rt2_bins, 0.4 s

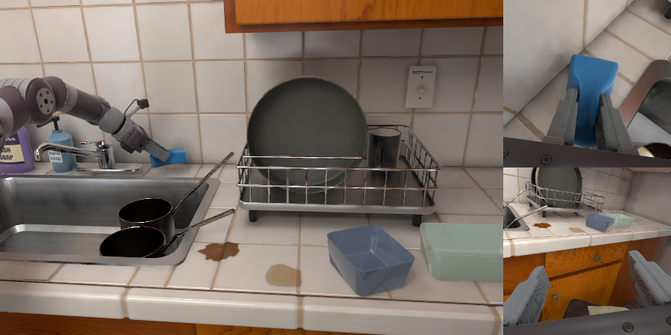R 332 -19 108, 58 81 -7, 77 -53 36, 94. L 206 857 62, 59 42 -69, 51 -86 -7, 25. Camera 613 -252 472, -12 92 -37, 99 12 -3

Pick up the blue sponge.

0 128 128 128 128 128 128 0 138 82 168 128 128 128 197
